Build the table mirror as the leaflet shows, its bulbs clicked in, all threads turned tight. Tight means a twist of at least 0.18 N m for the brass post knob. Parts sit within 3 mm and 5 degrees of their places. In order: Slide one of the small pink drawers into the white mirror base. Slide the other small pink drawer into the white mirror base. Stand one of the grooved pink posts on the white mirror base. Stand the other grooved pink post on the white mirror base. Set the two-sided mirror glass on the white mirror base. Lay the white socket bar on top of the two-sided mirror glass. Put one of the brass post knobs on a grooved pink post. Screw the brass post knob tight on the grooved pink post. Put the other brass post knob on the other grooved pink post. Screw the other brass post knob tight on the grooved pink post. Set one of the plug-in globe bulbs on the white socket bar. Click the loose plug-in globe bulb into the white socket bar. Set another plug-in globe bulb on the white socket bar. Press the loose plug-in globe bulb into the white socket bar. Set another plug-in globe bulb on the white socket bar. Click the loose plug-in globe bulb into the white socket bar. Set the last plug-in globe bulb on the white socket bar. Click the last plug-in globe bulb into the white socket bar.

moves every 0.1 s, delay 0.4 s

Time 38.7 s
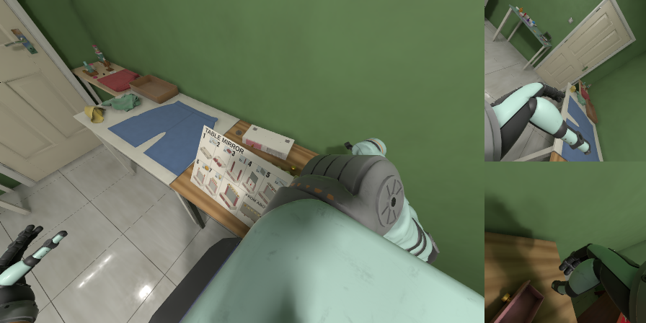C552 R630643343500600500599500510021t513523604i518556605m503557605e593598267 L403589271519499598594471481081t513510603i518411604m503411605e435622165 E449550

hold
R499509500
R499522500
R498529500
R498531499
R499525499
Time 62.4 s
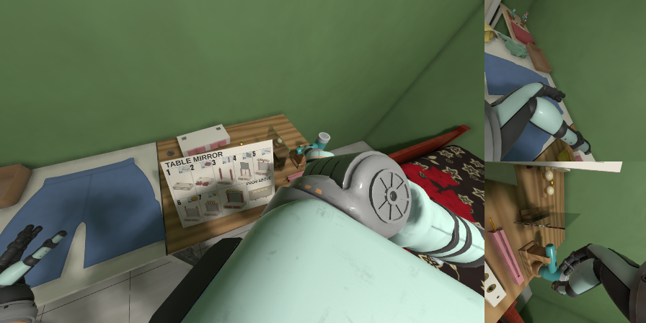C552 R576630354566571525464500593022t513522604i518557605m503557605e602584265 L403588271519499598594471481081t513510603i518411604m503411605e435622165 E449550

R496544509e486521510
R496540507e486519509
R496534506e487517508
R497524504e491512506
R498514502e494507505
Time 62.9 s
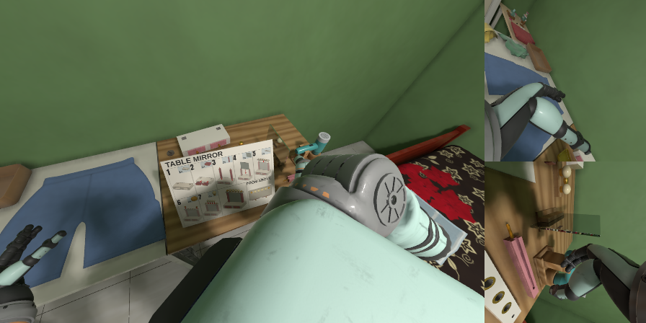C552 R575653359566571525464500593037t513515604i518564605m503565605e595596270 L403588271519499598594471481081t513510603i518411604m503411605e435622165 E449550

R498506501
hold
hold
hold
hold
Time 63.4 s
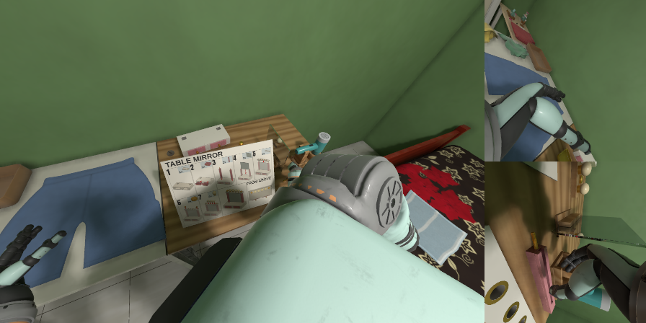C552 R574666361566571525464500593037t513514604i518564605m503565605e590602273 L403588271519499598594471481081t513510603i518411604m503411605e435622165 E449550

hold
R501498500
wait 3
R506506502
R513513505
R514515505
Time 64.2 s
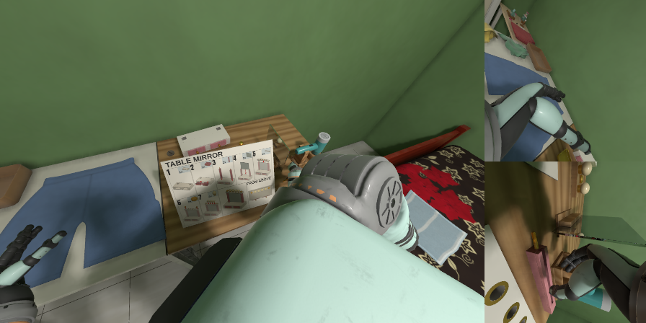C552 R574666361566571525464500593037t513514604i518564605m503565605e590601273 L403588271519499598594471481081t513510603i518411604m503411605e435622165 E449550

R512513504
R510510504
R508508503
R505503501
R501500500
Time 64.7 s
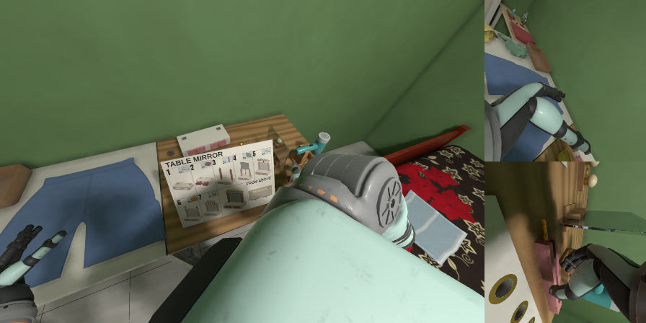C552 R580672363566571525464500593037t513514604i518564605m503565605e590602275 L403588271519499598594471481081t513510603i518411604m503411605e435622165 E449550

hold
hold
Rt500503500i500498500m500497500
Rt500505500i500496500m500495500
Rt500505500i500496500m500495500
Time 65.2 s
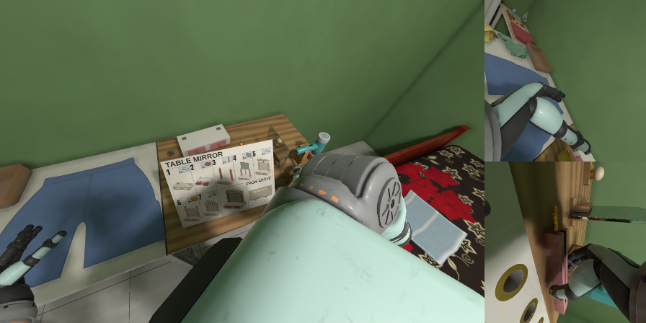C552 R582675364566571525464500593037t513514604i518564605m503565605e590602276 L403588271519499598594471481081t513510603i518411604m503411605e435622165 E449550

Rt500504500i500496500m500495500
Rt500504500i500496500m500495500
Rt500504500i500496500m500495500
Rt500504500i500496500m500495500
Rt500501500i500496500m500499500
Rt500499500i500496500
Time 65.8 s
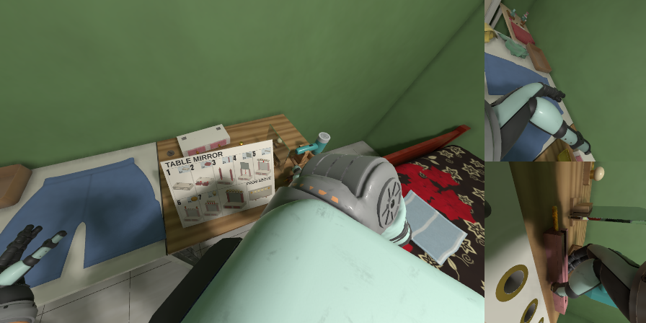C552 R582675364566571525464500593025t513520604i518559605m503558605e590602276 L403588271519499598594471481081t513510603i518411604m503411605e435622165 E449550

Rt500505499i500499500m500497499
Rt501514496i499495498m500494498
Rt502521493i499491496m500493497
Rt502521493i499489496m500492497
hold
Ri500488497
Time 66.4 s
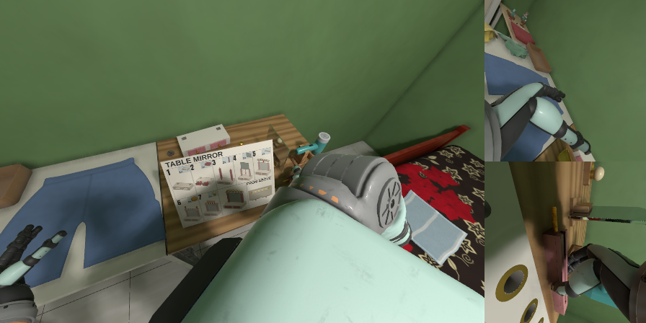C552 R582675364566571525464500593020t513522604i518555605m503555606e590602276 L403588271519499598594471481081t513510603i518411604m503411605e435622165 E449550

hold
hold
R499488500
R499477500
R499470500501500500500e512485498
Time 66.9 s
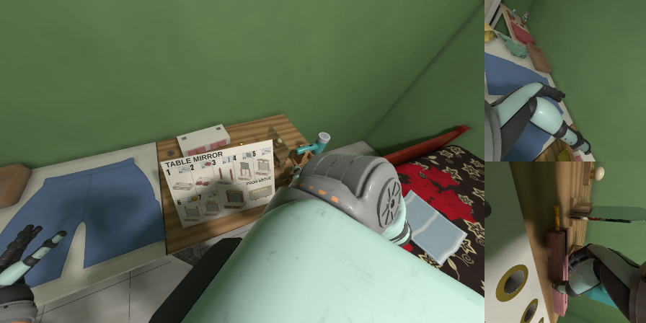C552 R582675364566571525464500593018t513524604i518555605m503555605e590602276 L403588271519499598594471481081t513510603i518411604m503411605e435622165 E449550

R500467500501501501500
R500463501500501503500
R499459502499501504500
R498457502499501505500
R497457502499501506500e515475503
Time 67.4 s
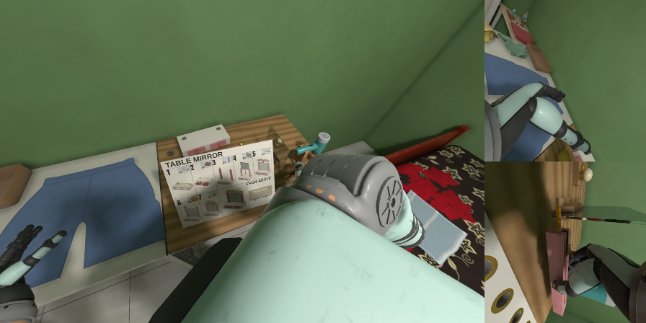C552 R582664364565571525465499594018t513524604i518555605m503555605e594597275 L403588271519499598594471481081t513510603i518411604m503411605e435622165 E449550

R497457503499501505500e514474505
R498457503499502505500e512475504
R498457502500502506500e509478501
R497458503500501506500t501519494e505488497
R496458505499501506500e501498497
